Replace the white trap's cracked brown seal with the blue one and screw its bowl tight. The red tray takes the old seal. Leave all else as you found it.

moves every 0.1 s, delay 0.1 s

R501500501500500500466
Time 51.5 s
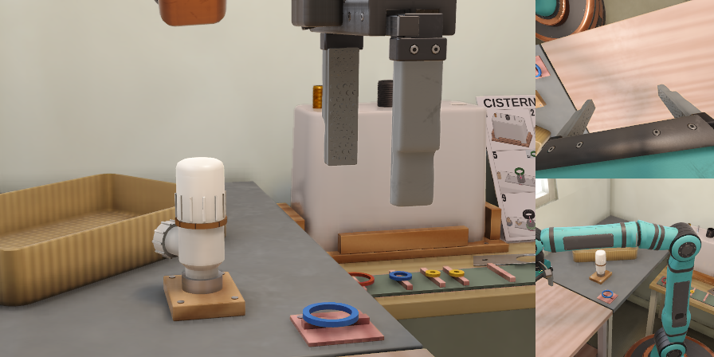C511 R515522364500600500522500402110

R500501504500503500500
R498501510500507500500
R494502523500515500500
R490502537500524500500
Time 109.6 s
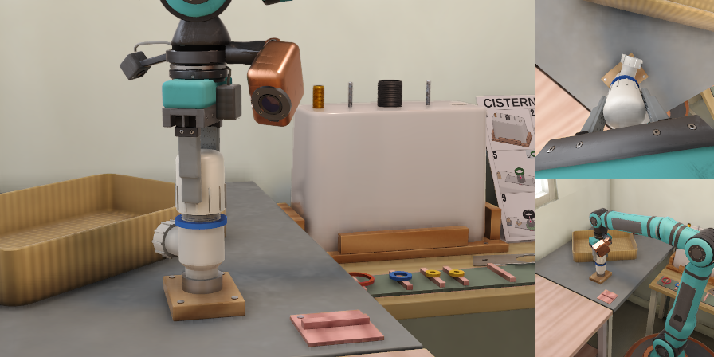C511 R481549474500600500523500597056

R501502500500505500500
R501502500500511500500
R501502500500522500500
R501502500500534500500
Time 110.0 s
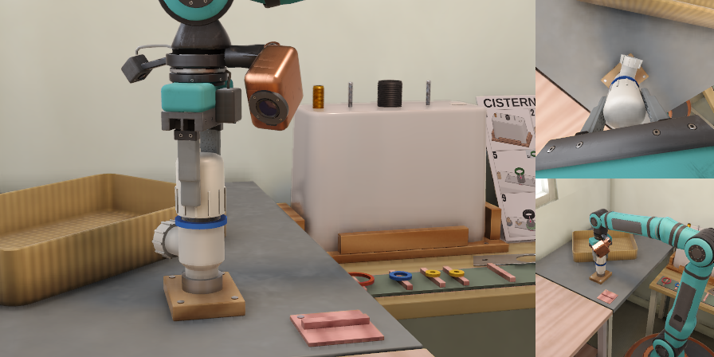C511 R481549474500600500527500596056

R501502500500549500500
R501502500500561500500
R501502500500569500500
R501502500500572500500
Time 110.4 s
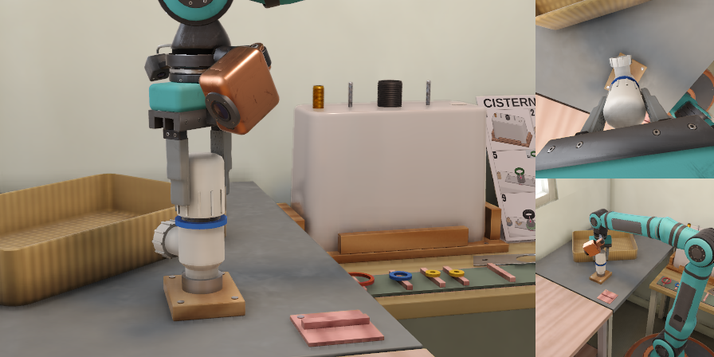C511 R481549474500600500568500573056

R501502500500573500500
R501502500500574500500
R501502500500574500500
R502502500500574500500
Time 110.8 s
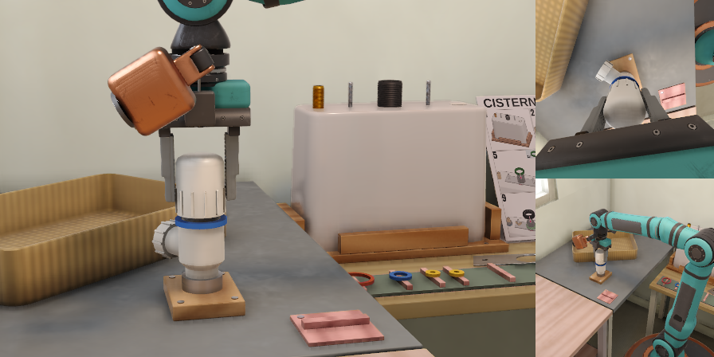C511 R481549473500600500600500501056

R502502500500574500500
R502502500500574500500
R502502500500574500500
R502502500500574500500
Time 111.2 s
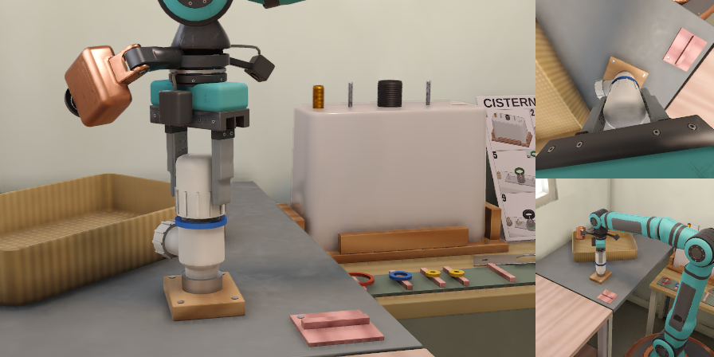C511 R481549474500600500568500427056

R502502500500574500500
R502502500500574500500
R502502500500574500500
R502502500500574500500
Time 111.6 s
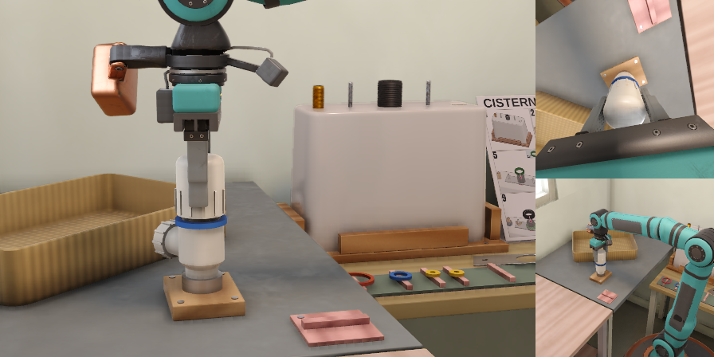C511 R481549474500600500493500400056

R502502500500574500500
R502502500500574500500
R502502500500574500500
R502502500500574500500
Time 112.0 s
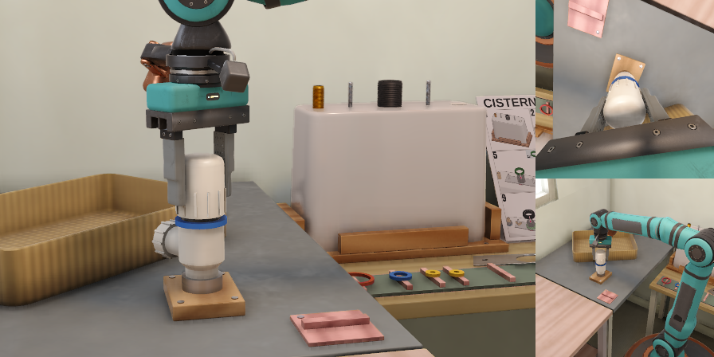C511 R481549474500600500421500438056

R502502500500574500500
R502502499500573500500
R502502499500567500500
R502502499500557500500
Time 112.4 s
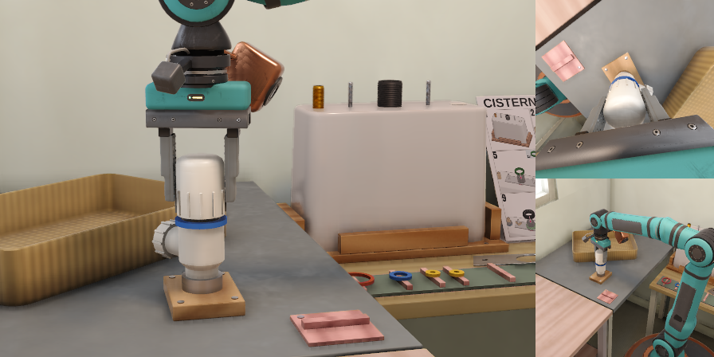C511 R481549474500600500401500516056

R501502499500538500500
R501502500500521500500
hold
hold
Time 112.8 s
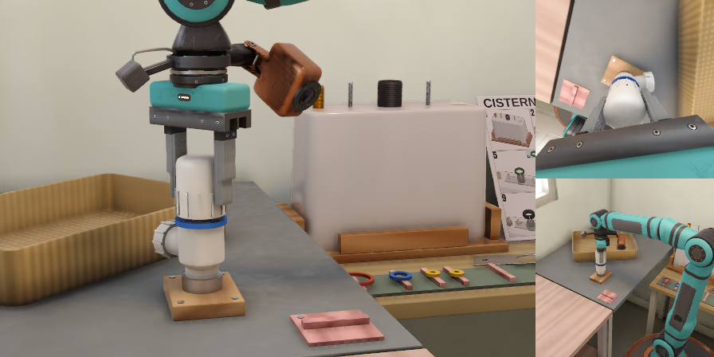C511 R481550474500600500421500562056

hold
hold
R501500500
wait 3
R501501500500484500510
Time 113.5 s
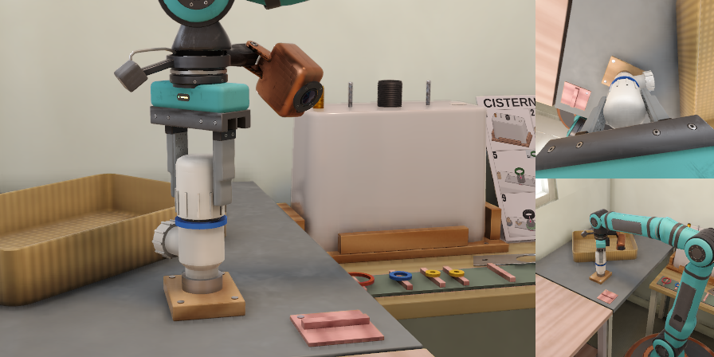C511 R481550474500600500423500564056

R501502500500468500500
R501502500500449500500
R501501500500438500500
R501501500500430500500
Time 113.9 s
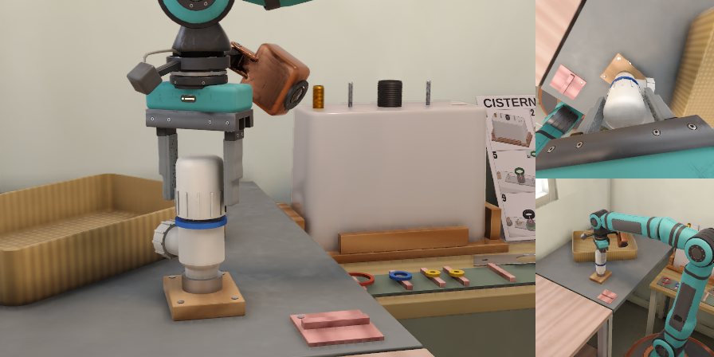C511 R481550474500600500405500532066

R501500500500428500500
R501500500500427500500
R501500500500427500500
R501500500500426501500
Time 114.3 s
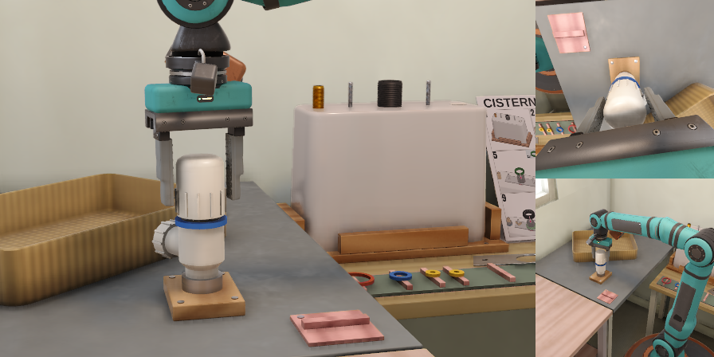C511 R481550474501600500412500453066

R501501500500426501500
R501500500500426501500
R501500500500427500500
R501500500500427500500
